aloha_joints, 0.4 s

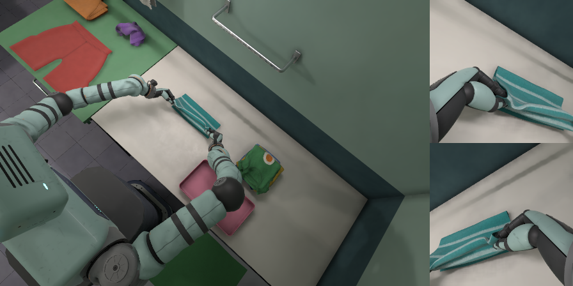R joints 100 37 -137 84 116 22 96, 593 -69 52, 8 92 -39, 76 -31 -57, 0, tips 10 38 105, 18 40 105, 3 41 106. L joints 39 39 -33 83 78 -51 98, 594 128 49, 8 -92 -39, -76 -31 57, 0, tips 6 -38 103, 17 -34 102, 3 -44 108. Torso joints 224. Base. Camera 266 -272 1037, 29 13 -95, 65 -75 10
[0.682, 0.674, -0.571, 1.446, 1.362, -0.886, 1.706, 0.00, 0.006, -0.038, 0.103, 0.017, -0.034, 0.102, 0.003, -0.044, 0.108, 1.749, 0.652, -2.384, 1.466, 2.026, 0.383, 1.683, 0.00, 0.010, 0.038, 0.105, 0.018, 0.040, 0.105, 0.003, 0.041, 0.106, 0.224, 0.000, 0.000, 0.000]

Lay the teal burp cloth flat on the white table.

[0.594, 0.656, -0.568, 1.481, 1.232, -0.747, 1.570, 0.00, 0.018, -0.071, 0.082, 0.015, -0.016, 0.091, 0.005, -0.026, 0.097, 1.726, 0.595, -2.456, 1.498, 2.184, 0.585, 1.343, 0.00, 0.018, 0.073, 0.082, 0.015, 0.017, 0.091, 0.005, 0.027, 0.097, 0.225, 0.000, 0.000, 0.000]
